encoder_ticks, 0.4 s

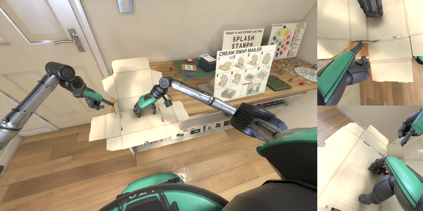R joints 51 36 -58 92 82 -67 -48, 462 -48 817, 0 1 -100, 2 100 1, 69, tips 16 4 125, 21 89 126, 4 88 125, -12 90 122, -28 91 108. L joints 51 37 -41 94 58 -99 -23, 489 207 879, -23 41 -88, -45 76 47, 0, tips 26 -84 87, 30 -147 92, 6 -40 64, -10 -38 58, -21 -38 55. Torso joints 260. Base. Head -14 45. Camera 123 -20 1307, 61 -17 -78, -24 -97 3
2629,2454,1390,3100,2982,1291,1500,69,16,4,125,21,89,126,4,88,125,-12,90,122,-28,91,108,2626,2468,1585,3116,2709,926,1782,0,26,-84,87,30,-147,92,6,-40,64,-10,-38,58,-21,-38,55,260,0,0,2048,1887,2559

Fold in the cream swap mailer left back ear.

2625,2451,1384,3090,2975,1294,1496,72,13,4,124,21,89,125,3,94,126,-12,89,122,-27,91,109,2526,2459,1597,3260,2616,1003,2108,0,26,-84,87,25,-151,86,6,-40,64,-10,-38,59,-20,-37,55,260,0,0,2048,1886,2559
